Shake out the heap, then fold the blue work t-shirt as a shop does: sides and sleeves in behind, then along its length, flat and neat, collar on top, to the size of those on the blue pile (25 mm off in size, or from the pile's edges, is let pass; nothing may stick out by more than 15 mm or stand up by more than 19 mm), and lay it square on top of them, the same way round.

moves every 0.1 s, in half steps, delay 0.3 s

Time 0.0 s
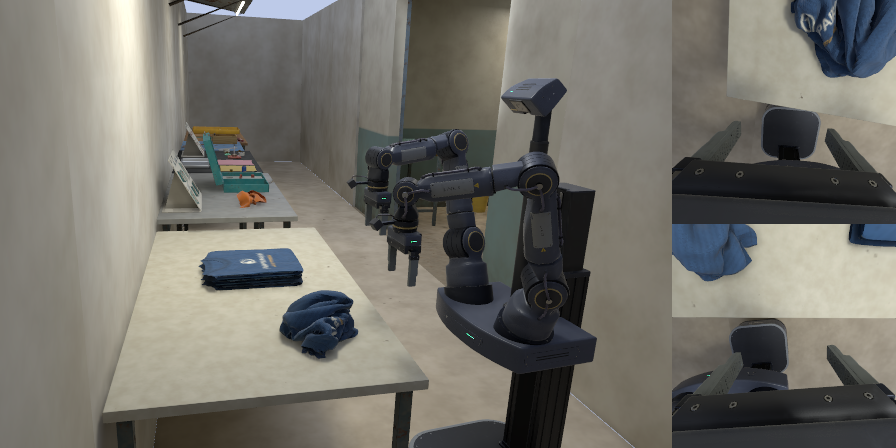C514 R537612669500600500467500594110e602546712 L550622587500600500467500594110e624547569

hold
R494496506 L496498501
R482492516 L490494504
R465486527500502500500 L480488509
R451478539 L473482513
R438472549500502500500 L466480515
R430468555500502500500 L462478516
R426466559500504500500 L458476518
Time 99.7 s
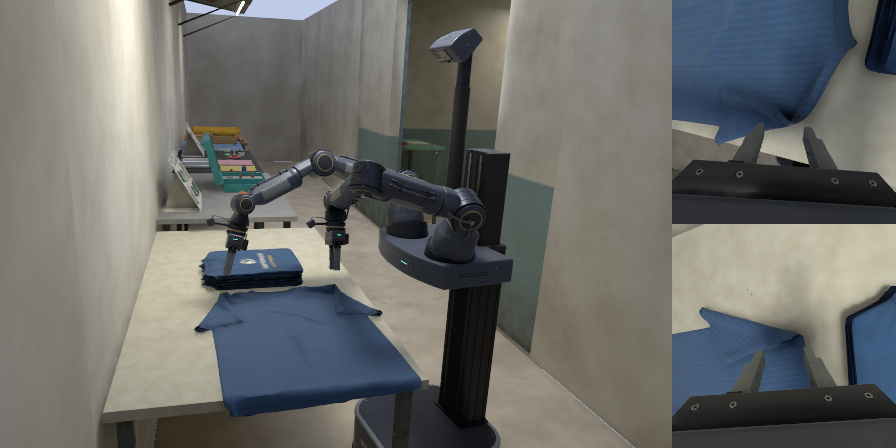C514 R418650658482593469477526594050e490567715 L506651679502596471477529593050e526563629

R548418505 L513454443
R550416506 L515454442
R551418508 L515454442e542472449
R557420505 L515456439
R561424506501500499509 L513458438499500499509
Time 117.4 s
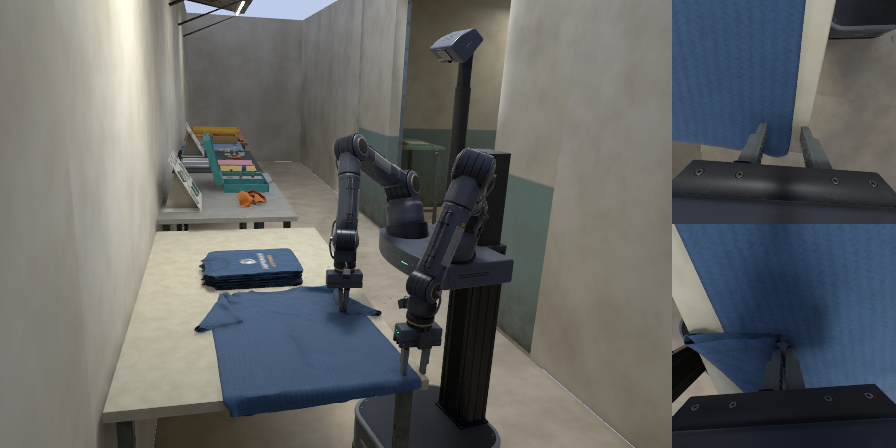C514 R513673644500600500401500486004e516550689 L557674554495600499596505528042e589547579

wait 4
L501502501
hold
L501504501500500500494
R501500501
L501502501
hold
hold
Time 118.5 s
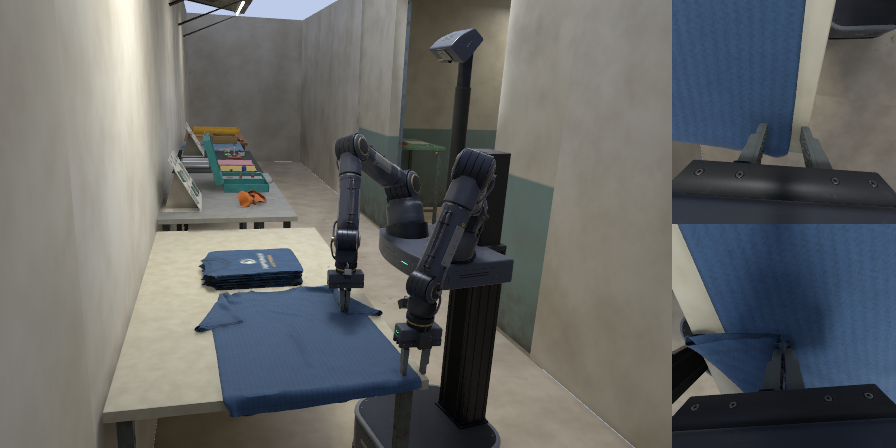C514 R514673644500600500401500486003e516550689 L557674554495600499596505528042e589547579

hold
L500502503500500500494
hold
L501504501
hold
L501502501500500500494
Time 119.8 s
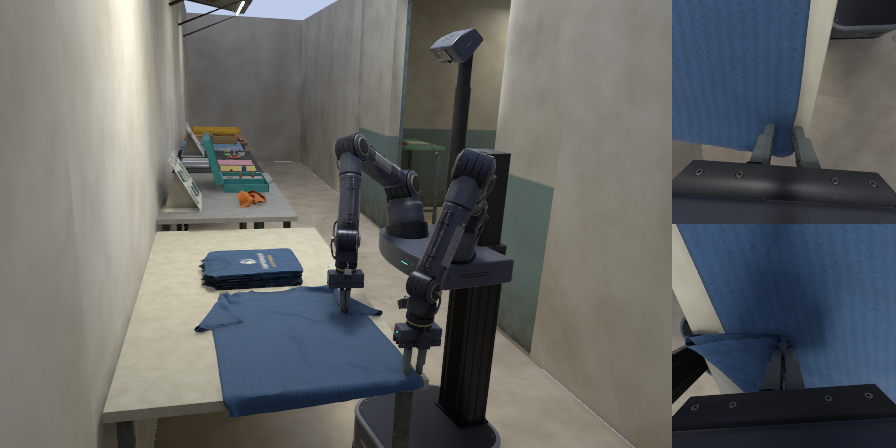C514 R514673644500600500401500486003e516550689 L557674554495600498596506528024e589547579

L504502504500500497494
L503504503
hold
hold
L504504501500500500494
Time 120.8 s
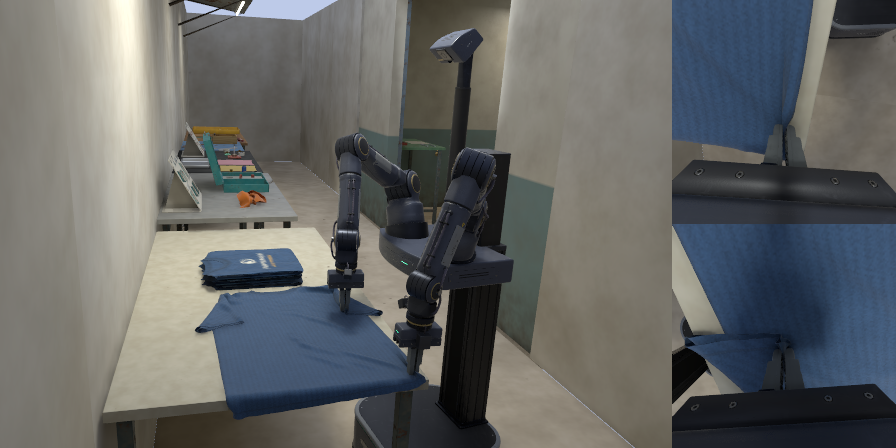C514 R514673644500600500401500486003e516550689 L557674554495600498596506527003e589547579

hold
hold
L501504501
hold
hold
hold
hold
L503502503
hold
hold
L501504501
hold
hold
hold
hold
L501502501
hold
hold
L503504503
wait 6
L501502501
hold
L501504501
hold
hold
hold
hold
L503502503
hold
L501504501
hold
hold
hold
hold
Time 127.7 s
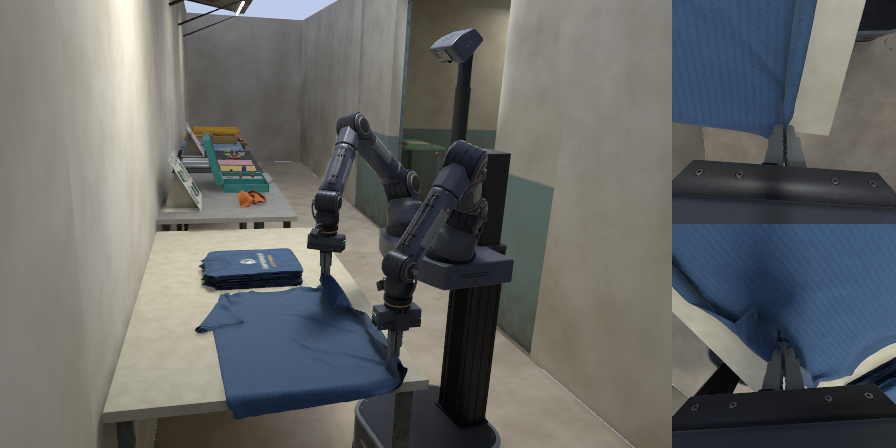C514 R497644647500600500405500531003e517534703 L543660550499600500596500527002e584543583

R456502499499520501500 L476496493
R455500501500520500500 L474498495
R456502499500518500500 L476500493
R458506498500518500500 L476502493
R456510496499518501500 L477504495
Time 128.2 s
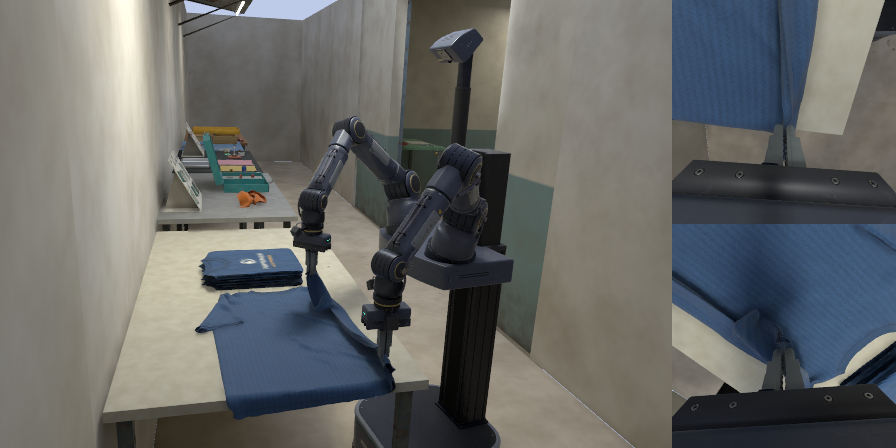C514 R486643646500600500412500547003e514537703 L536659548500600500596500527002e580545582

R456516493499516501500 L474506495
R456520493499514501500 L477506495
R456526493500514500500 L477508495
R456526493500512500500 L477508495
R459524493500512500500 L477510495
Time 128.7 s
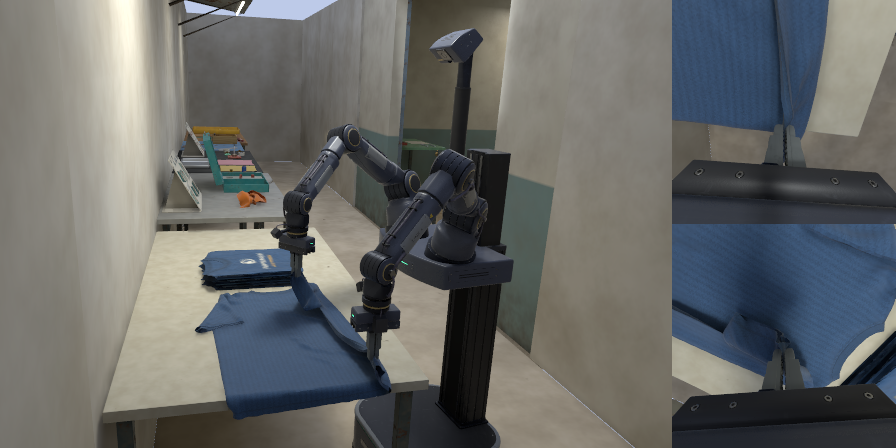C514 R474646645500600500420500560003e510544701 L530660546500600500596500527002e576549582

R463522495499512501500 L480508495
R472518495499510501500 L486506497
R479512496 L490504499
R489506500500502500500
R497502503500502500500
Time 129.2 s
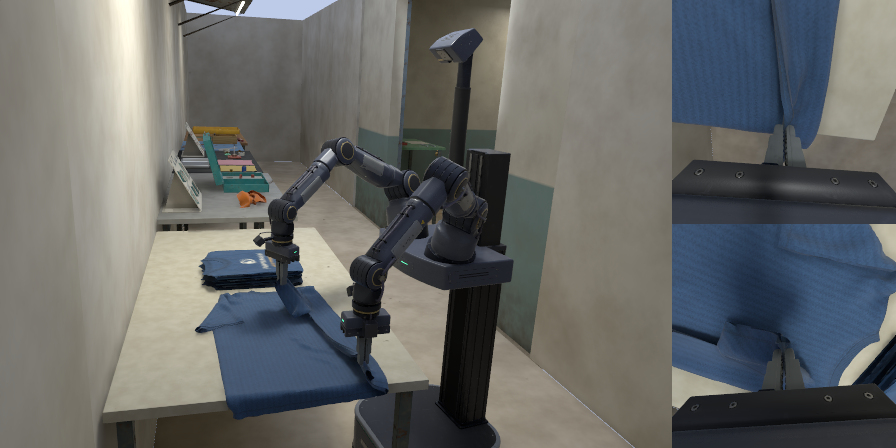C514 R464652643500600500427500568003e505554698 L524662544500600500596500527002e572554581

R501500501
hold
hold
hold
hold
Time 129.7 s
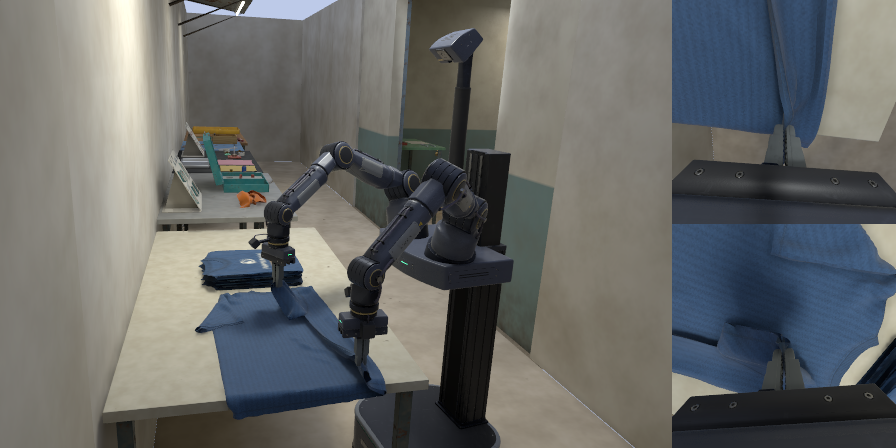C514 R461653642500600500428500570003e504558697 L523663544499600500596500527002e571555581

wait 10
R499504501 L497504500
R494510500500502500500 L493508499
R489518500500504500500 L487512499
R486520500500504500500 L486514497
R484524499500504500500 L486518497500500497500
R483528497500504500500 L486518497501500496500
R483530497499506501500 L489516497501500493500
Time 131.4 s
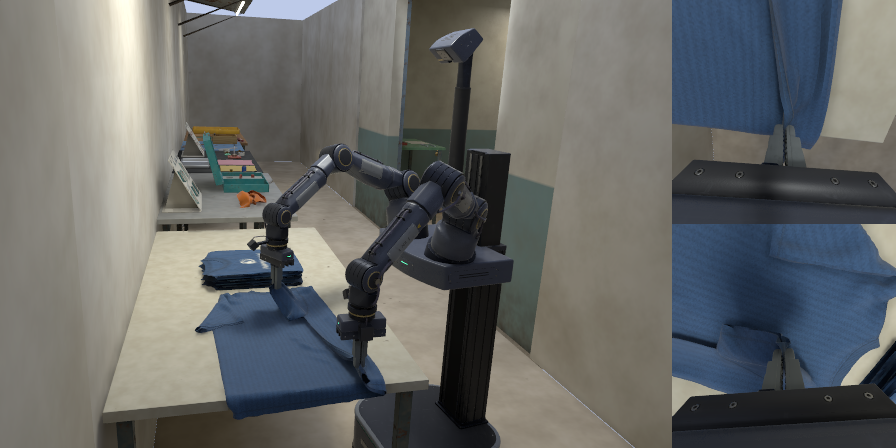C514 R460655642500600500429500570003e503560696 L522664543500600500596500527002e570557580

R484530499 L491512497501500493500
R487532499499504501500 L494512500501500490500
R490532499 L497510500503500489500
R491530497500502500500 L497510500503500489500
R493528499500502500500 L497510500501500490500
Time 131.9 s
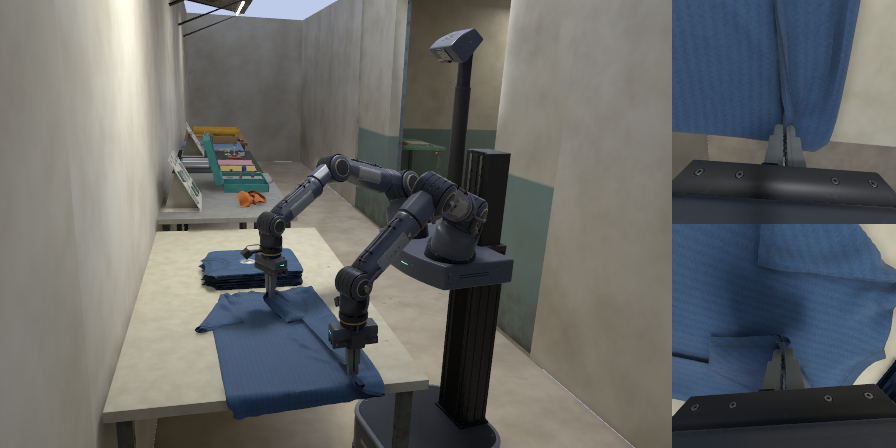C514 R456662641500600500432500573003e501568694 L518669542504600501596496527002e565563580

R494522500 L497508500
R497514500 L497504500501500496500
R500508500
R500502500
L501500501
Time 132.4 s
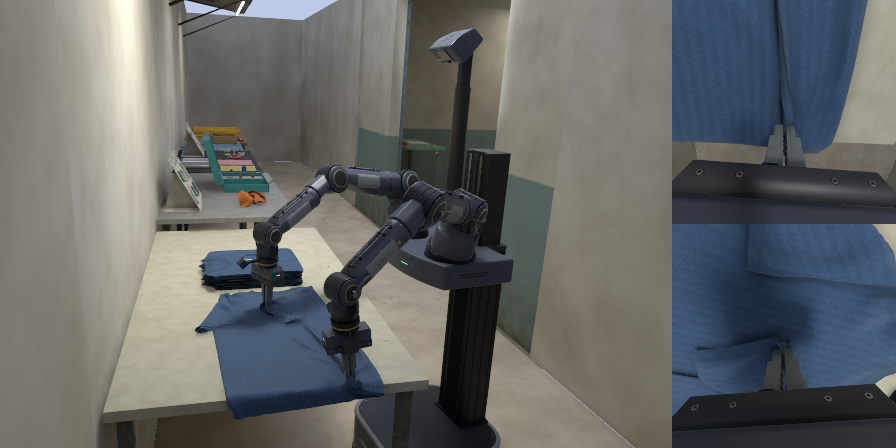C514 R453670640500600500433500574003e501577693 L517671542512599503595487527002e560570581

hold
R500500503500500500513 L501500501500500500513
R497498506 L496498501
R494498509500500500525 L490498499500500500525
R492496511 L487496499
R492496514500502500521 L487496499500500500519
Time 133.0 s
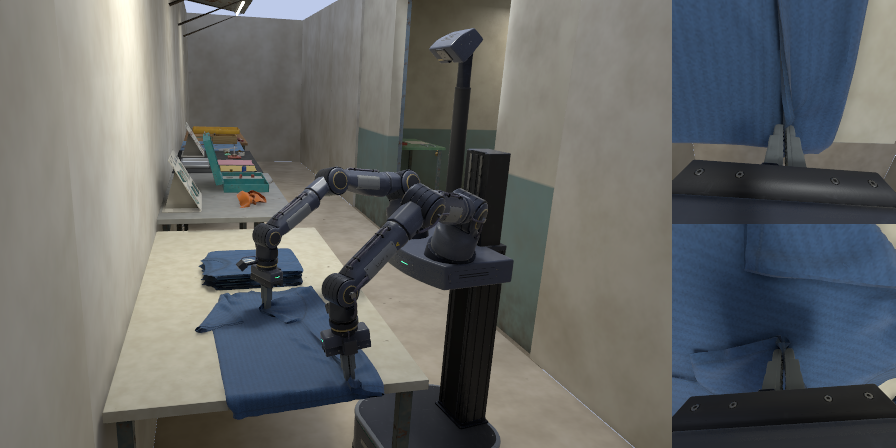C514 R453671640500600500433500574003e501578692 L517672541514599504595486527002e560571581

R492496514 L487496499
R493498513500500500500 L487498499
R494498509 L492498500
R499496504 L496496501
R501482501 L492482500
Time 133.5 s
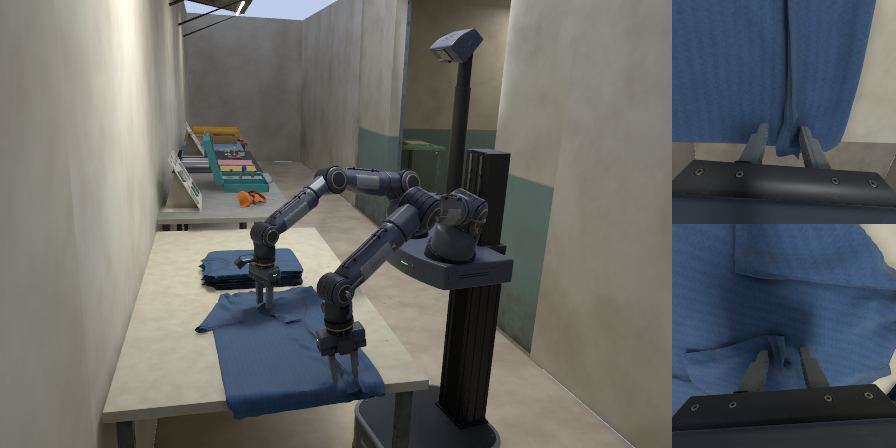C514 R451670642500600500433500575040e500577694 L514671541514599504595486527040e558574582

R503466500 L483466497
R501456501 L477456495
R501456501 L477454495
R501456501 L479454496
R501458501 L480458497
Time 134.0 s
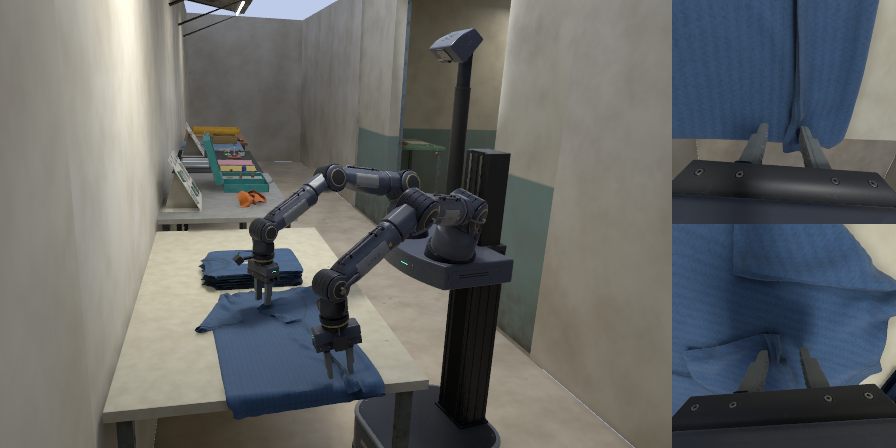C514 R450667643500600500433500574040e499575695 L510667540514599504595486527040e556574583

R501474501 L489476497
R501490501
L501500501
hold
hold
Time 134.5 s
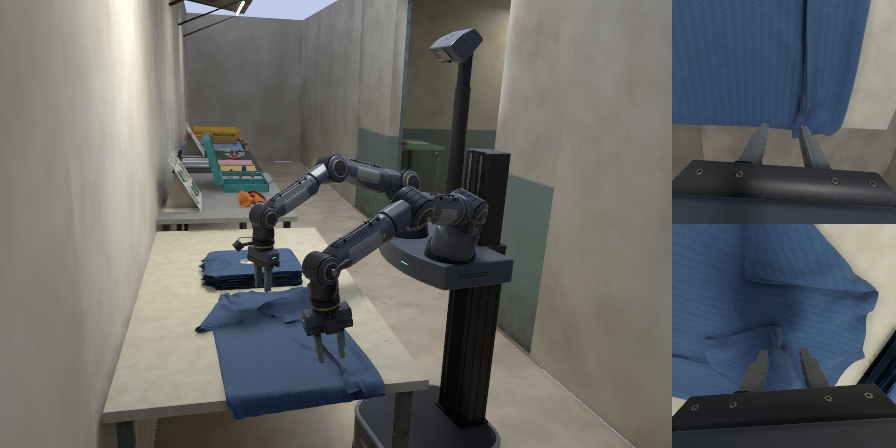C514 R450656643500600500433500574040e500568696 L505657539514599504595486527040e553574585

B505505498
B513514494
B523524489
R501502499 B531532485
B538538482
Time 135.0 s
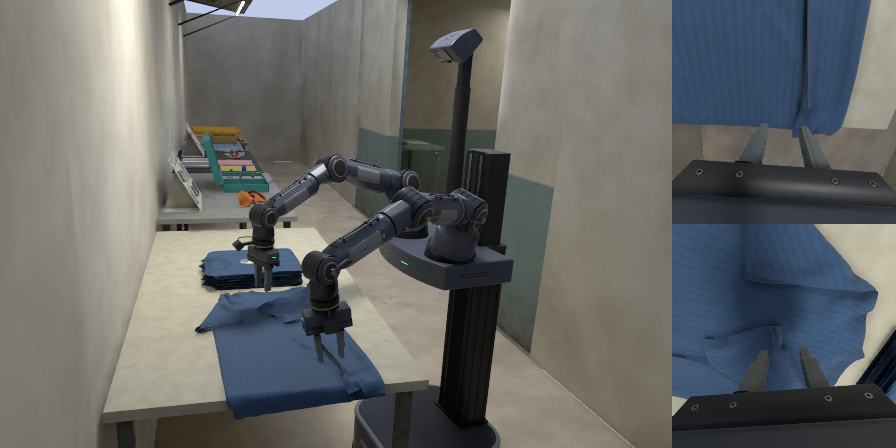C514 R450656643500600500433500574040e500568695 L505657538514599504595486527040e553574584

B543543480
B545546479
B545546478
B544545479
B540541481
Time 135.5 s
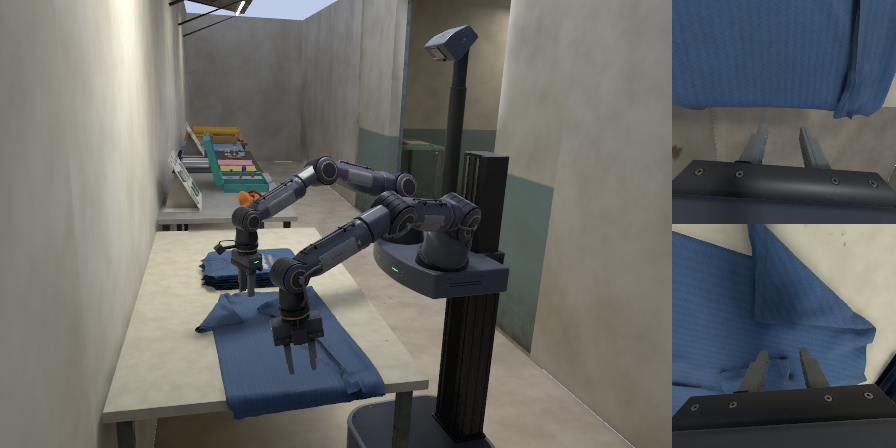C514 R437656629500600500437500578040e490568679 L486657522514599503597486522040e537574565

B534536484
L503498503 B526527488
B517518492
hold
hold
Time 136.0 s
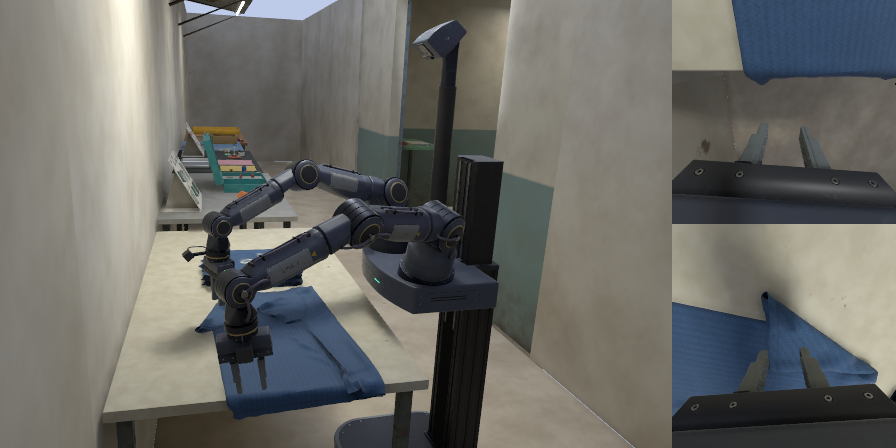C514 R420657613500600500443500582040e477568659 L462658502514599503598486515040e516574542

hold
hold
hold
hold
hold
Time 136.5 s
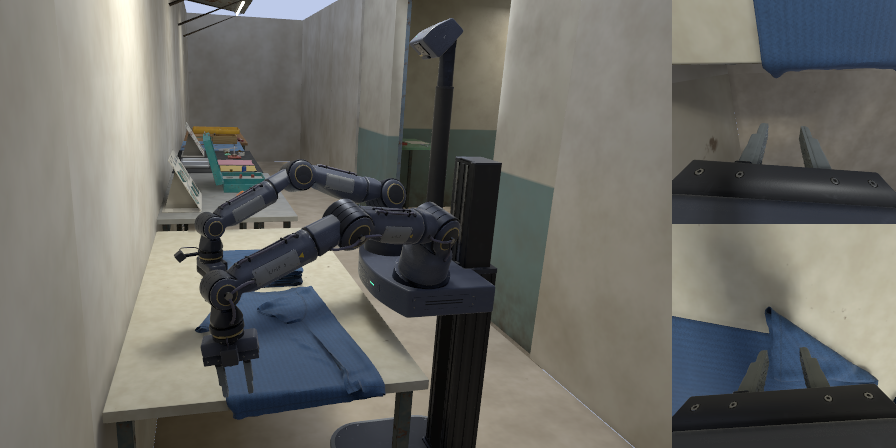C514 R417656610500600500444500583040e474568655 L457657498514599502598486513040e511574537

R503498503500506500500 L501498504
R507496504500512500500 L502496507
R510492507500520500500 L500492511499498501500
R511490508500526500500 L499490513
R514490508500530500500 L497488517500496503500
R514490508500532500500 L497488517
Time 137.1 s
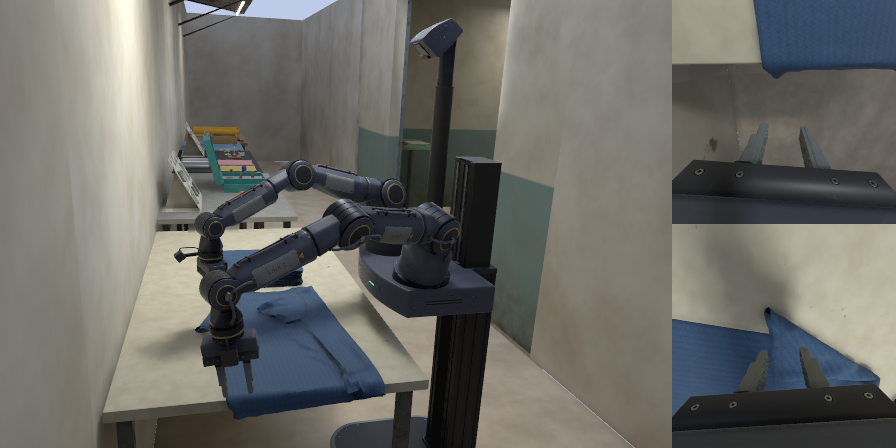C514 R417656610500600500447500585040e474567655 L457657499514599502598486513040e511573537

R516488510500534500500 L499486518500496503500
R516488510500534500500 L499488518
R516488510500534500500 L497486517499496501500
R516490510500534500500 L497488517499496501500
R516490510500536500500 L497488517
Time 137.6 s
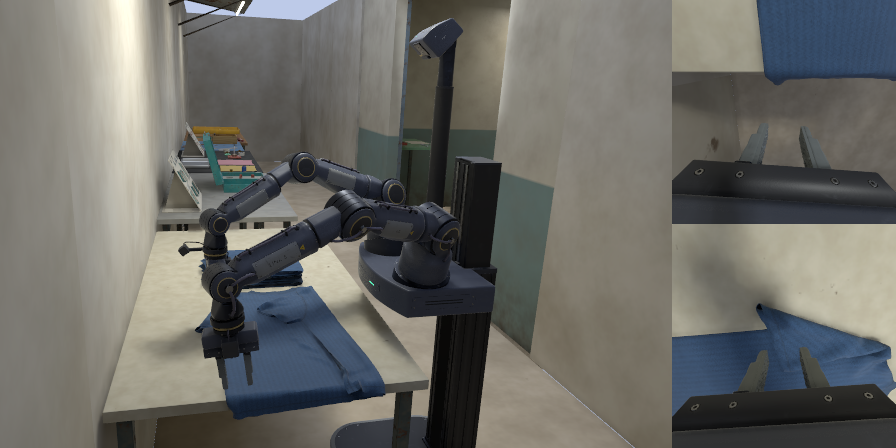C514 R420653612500600500472500596040e476561656 L456654503512599502598487516040e512568538

R516488510500536500503 L499488518500498503500
R514488508500534500500 L499488518500496503500
R516488510500534500500 L497486517500496503500
R516488510500534500500 L497488517
R516488510500534500500 L499488518500498503500
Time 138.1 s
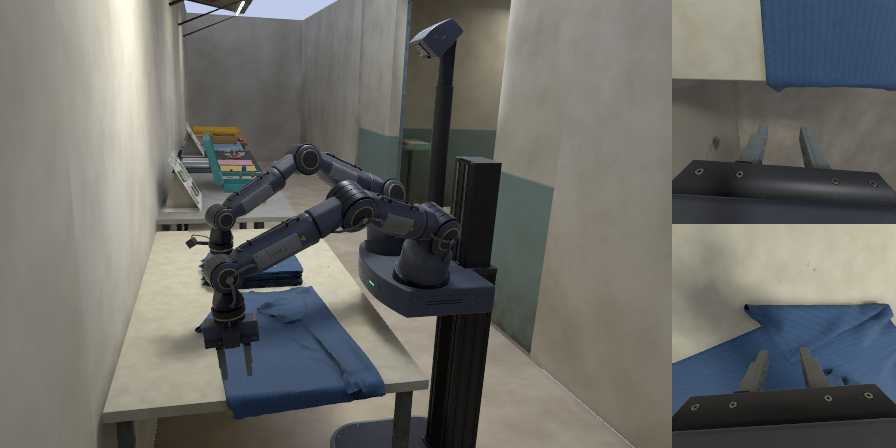C514 R424651614500600500503500600040e479555656 L455651507511599502598489519040e513563539

R514490511500534500500 L497486517500496503500
R516488510500534500500 L497486520499496501500
R516490510500534500500 L496488518499496501500
R516488510500536500500 L499488518
R516490510500536500500 L499488516500498503500
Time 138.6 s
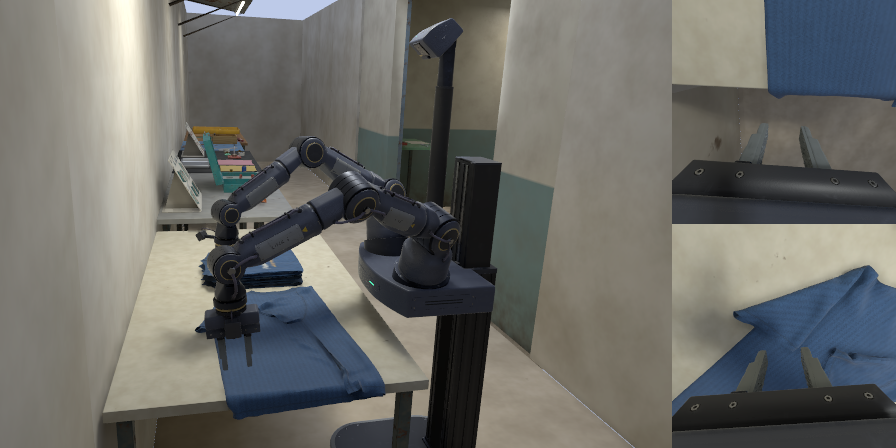C514 R428648616500600500534500594043e482549656 L454648511509600502597491522040e514558541

R514488508500534500500 L497488517500498503500
R516488510500534500500 L497486517500496503500
R517488511500534500500 L499488518499496501500
R516490510500530500500 L500490517499496501500
R511490508500528500500 L497490514
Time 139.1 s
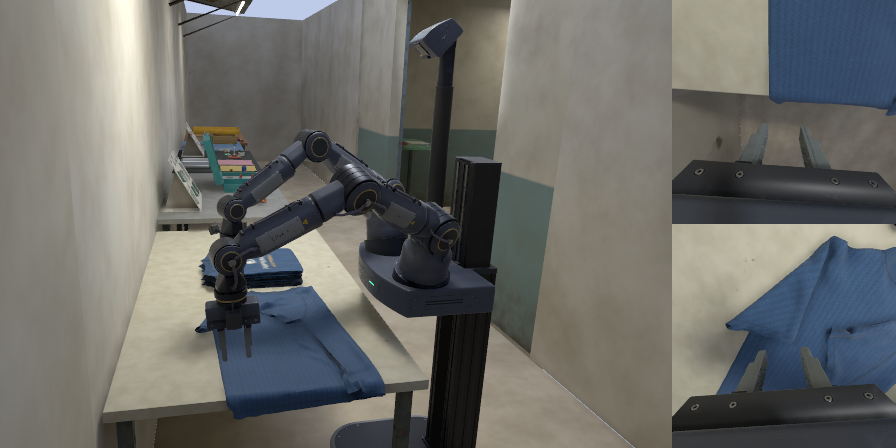C514 R431645618500600500561500579043e486544656 L453645515507600502597493525040e515554542

R509494506500522500500 L497490511500498503500
R509496506500516500500 L499494510
hold
hold
R501500501500500500500
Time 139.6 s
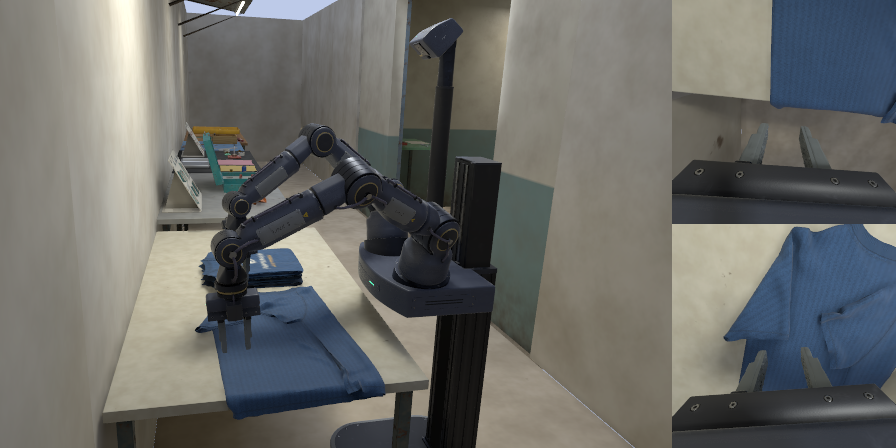C514 R434642620500600500580500560043e489540655 L452642519505600501596495527040e515551544

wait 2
R503510500500502500500 L499508504
R501522501 L494520509
R501536501500504500500 L489536514
R500546500500506500500 L485546519500498500500
R500554500500508500500 L482554521
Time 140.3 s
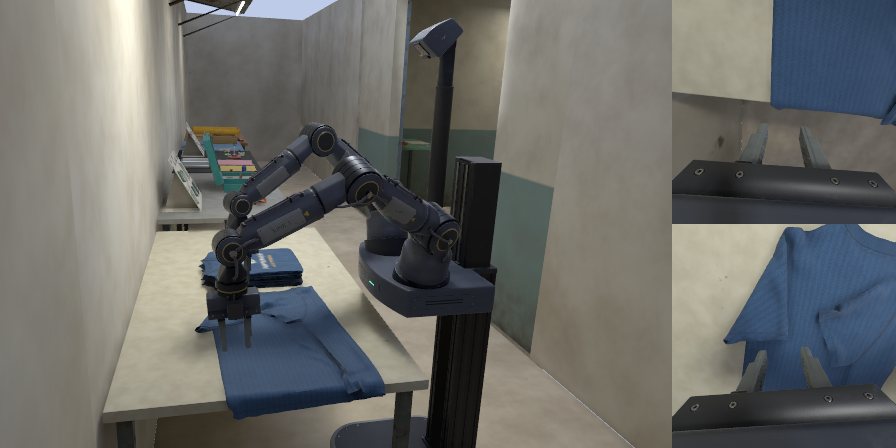C514 R435643621500600500582500557043e489540655 L452643519505600501596495528040e515551544

R499560501499508501500 L480560523500498500500
R501562501499506501500 L483562523
R501562501500506500500 L486562520
R500556500 L490560513
R501552501 L496556507
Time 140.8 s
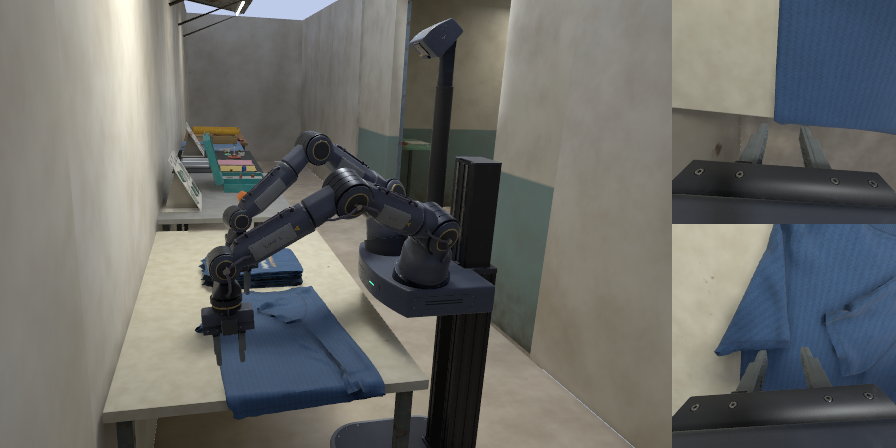C514 R434655620500600500585500552043e486547652 L448655524505600502596495529040e510559545

R501540501 L500544503499498501500
R501530501 L501532501
R501516501 L501516501
L503506500500500500500
hold
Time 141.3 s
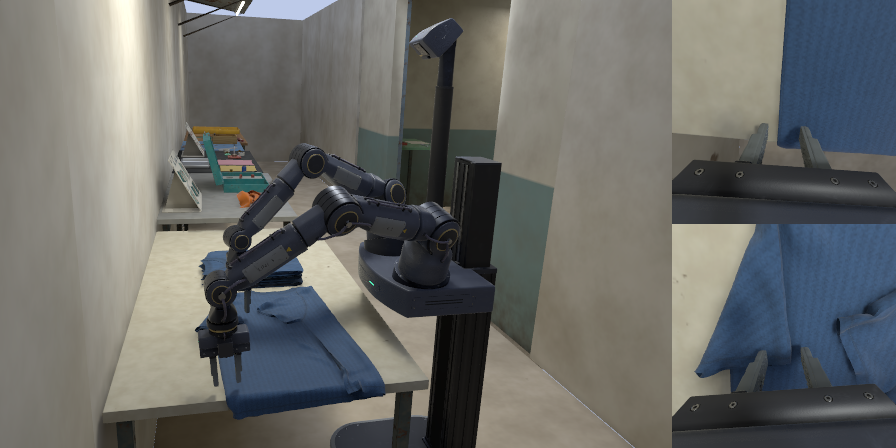C514 R434669620500600500587499550043e483556649 L445669527505600501596495529040e505569546

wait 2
L501500501
L500502500
L500504500
L501504501
L503504503
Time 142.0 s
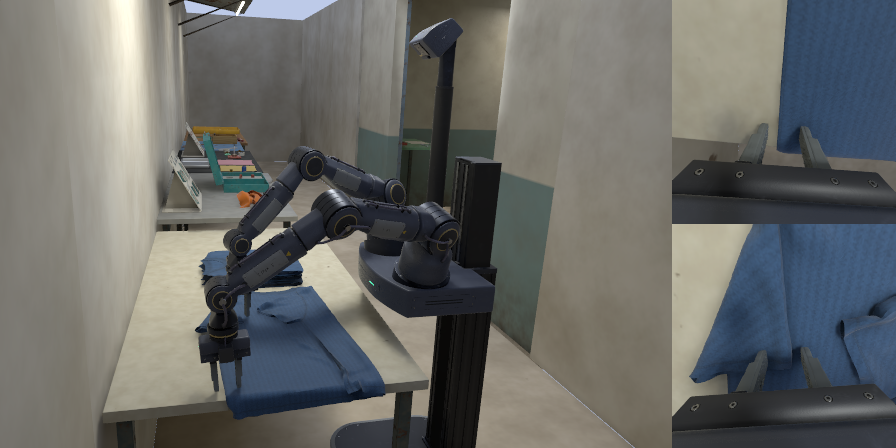C514 R434671621500600500587500550043e482557649 L445672527505600501595495529040e505570546

L501506501
L501506501
L501506501
L501506501
L501506501
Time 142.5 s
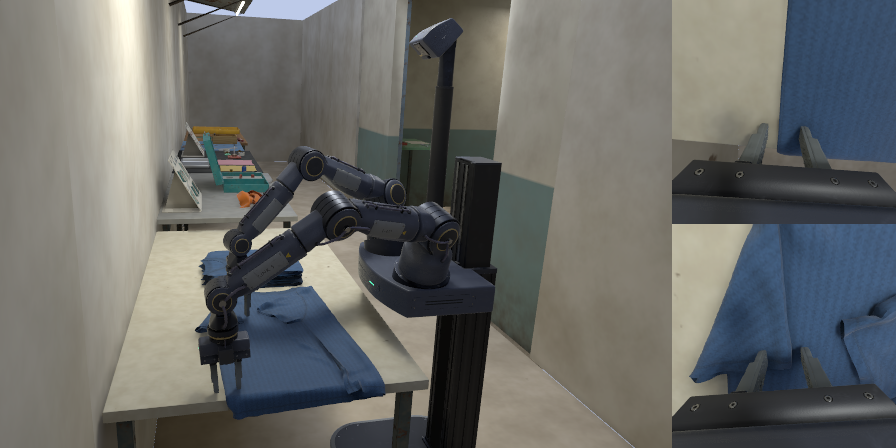C514 R434671621500600500586500550043e482557649 L445673527505600501595495529040e504571546

L501506501
L501506501
L501500501
L501500501500500500503
hold
hold
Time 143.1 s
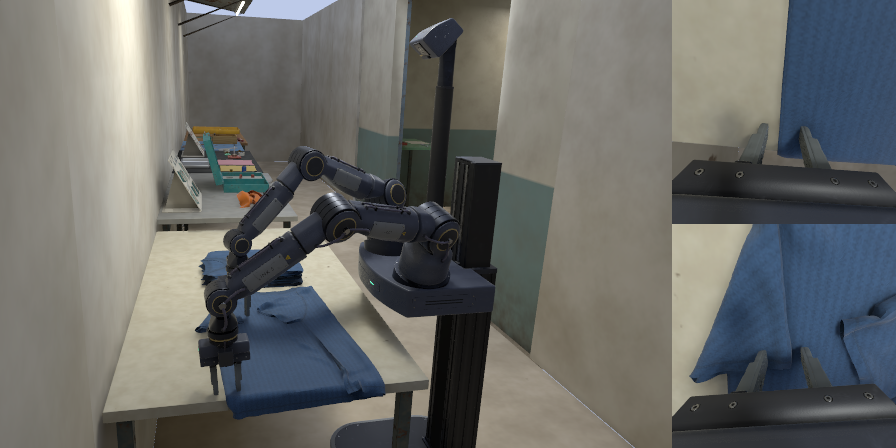C514 R434671621500600500586500550043e482557649 L445674526505600501595495530040e504572546

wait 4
R501502501
hold
R501504501
R501506501
R501506501
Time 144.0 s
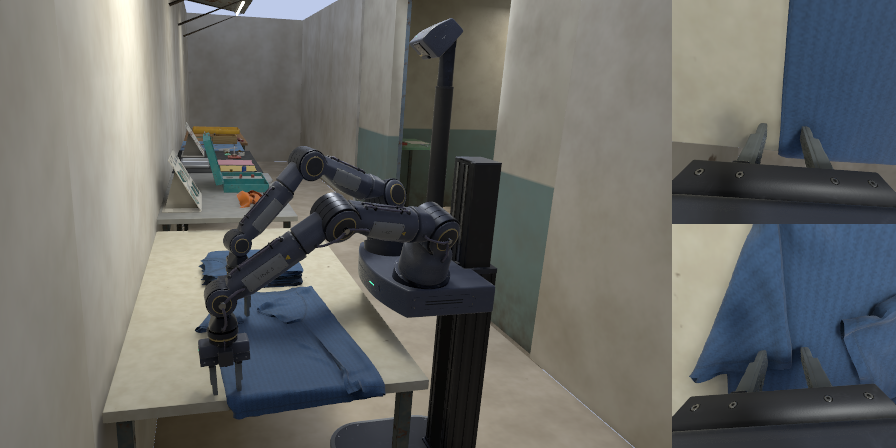C514 R434671621500600500586500550043e482557649 L445674526505600501595495530043e504572546

R501506501
R501506501
R501506501
R501504501
R501506501
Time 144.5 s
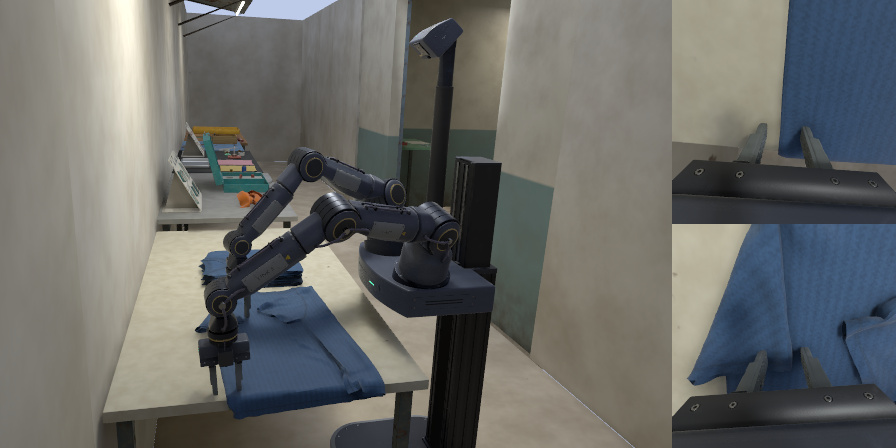C514 R434672621500600500587500550043e482558649 L445674526505600501595495529043e504572546

R501506501
R501506501
R501500501
hold
hold
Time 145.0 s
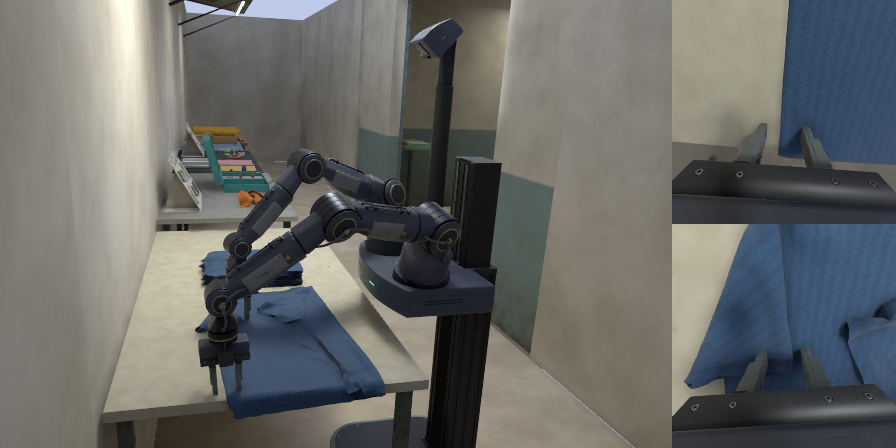C514 R434673621500600500586500550043e481559648 L445674527505600501595495529043e504572546

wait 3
R500500500500500500494 L504500501500500500494
R497498497500500500490 L506500503500500500488
R494500497500500500490 L509500503
R494500497500500500484 L510500504500500500482
R496500499 L509500503
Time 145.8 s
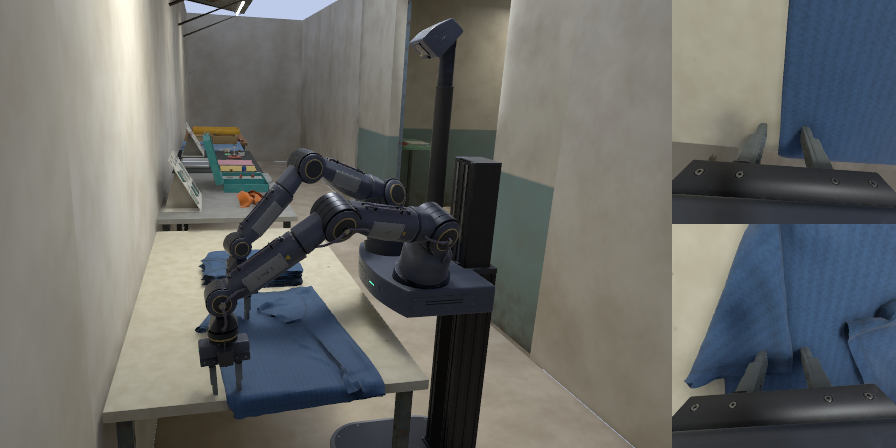C514 R434673620500600500586500550043e481559648 L445674527505600501595495529043e504572546

R496500499500500500494 L509500503499500501494
R494500497 L509500503
R494500497500500500494 L509500503500500500493
R494502497 L509500503
R496502499500500500494 L509500503500500500494
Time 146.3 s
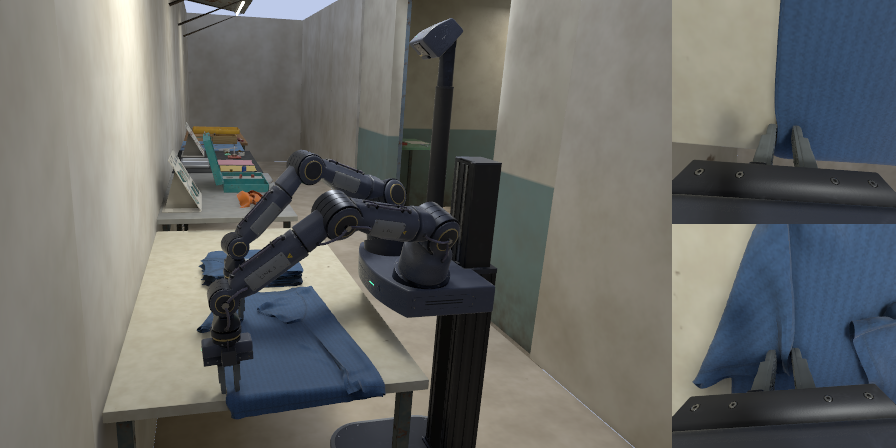C514 R433673620500600500586500550019e481560648 L447674527505600501595495530019e505570545

R494500497500500500494 L510500504500500500494
R494500497500500500495 L510500504500500500495
L509500503
R499500499
hold
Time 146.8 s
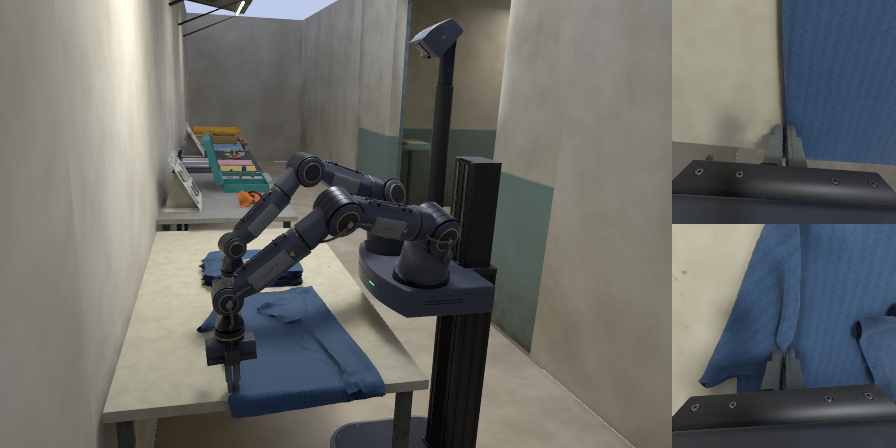C514 R431673619500600500586499550004e480562648 L449674528505600501595495530004e506568545

hold
hold
R501492501 L503496503
R501482504499498501500 L503490503500500503500
R500468506499496501500 L506482503499500504500
R502458507500494500500 L509478503497500506500
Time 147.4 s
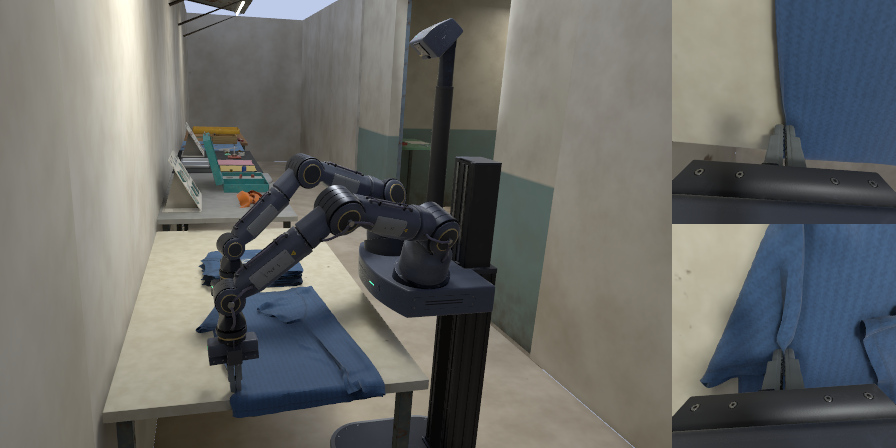C514 R430673618500600500587499550003e480562648 L450674528505600501595495530002e506567545

R503452511500492500500 L511474503497502506500
R506450514500490500500 L513474504500502506500
R512450520500486500500 L516474507500500503500
R514450522500482500500 L518476507
R519452527500482500500 L520476508
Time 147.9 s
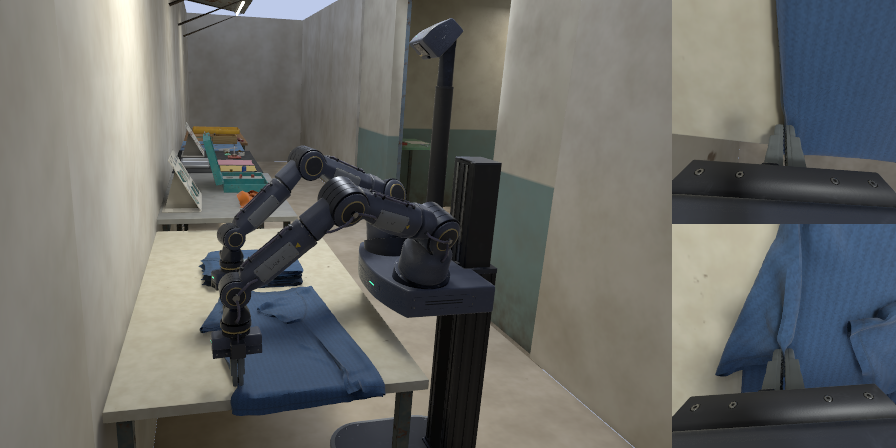C514 R430665619500600500584500554003e482556650 L451670528502600500596499529002e509561545

R520452528501480499500 L521476507
R520454528501480499500 L523478508
R520456528500480500500 L526482508
R523464528500482500500 L526486508
R530470529500480500500 L526486508
